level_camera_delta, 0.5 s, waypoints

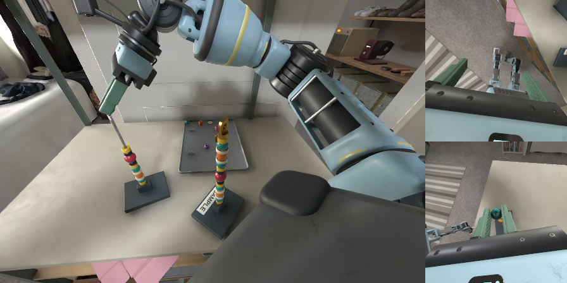R -214 145 287, -61 73 -32, -46 0 89, 21. L -267 177 -62, 0 100 0, 73 0 68, 110. Base. Head -43 40. Camera 464, 0 65 76, 100 0 0

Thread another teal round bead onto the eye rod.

R497536498500500500494 L500500500 B500500500 E501500
